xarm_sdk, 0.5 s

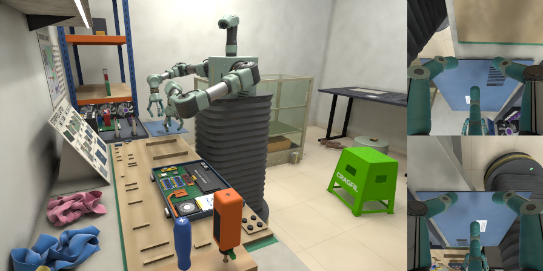R 379 -393 47, 0 26 -96, -88 45 13, 60, tips 0 -38 147, 33 19 147, -33 19 147. L 368 -62 48, 1 -25 -97, 85 51 -12, 59, tips 0 38 146, 32 -19 147, -32 -19 147. Base. Camera 710 1229 467, -37 -87 -33, -92 39 0
right.set_servo_cartesian([379.3, -393.3, 47.1, 172.6, 13.4, -118.8])
right.set_gripper_position(356)
right.move_thumb(0.0, -38.0, 146.8)
right.move_index(32.7, 18.9, 146.9)
right.move_middle(-32.5, 18.7, 146.6)
left.set_servo_cartesian([368.4, -61.6, 48.0, -172.8, 12.7, 122.5])
left.set_gripper_position(354)
left.move_thumb(0.0, 37.7, 146.2)
left.move_index(32.4, -18.8, 146.6)
left.move_middle(-32.5, -18.8, 146.5)
base.move(0.0, 0.0, 0.0)

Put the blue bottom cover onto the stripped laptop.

right.set_servo_cartesian([380.3, -389.4, 15.7, 172.8, 13.9, -119.1])
right.set_gripper_position(355)
right.move_thumb(0.0, -37.6, 146.8)
right.move_index(32.8, 19.0, 146.9)
right.move_middle(-32.6, 18.9, 146.6)
left.set_servo_cartesian([371.3, -72.8, 17.9, -173.5, 12.9, 122.0])
left.set_gripper_position(357)
left.move_thumb(0.0, 37.9, 146.3)
left.move_index(33.4, -18.9, 146.5)
left.move_middle(-32.8, -19.0, 146.6)
base.move(0.0, -0.2, 0.0)
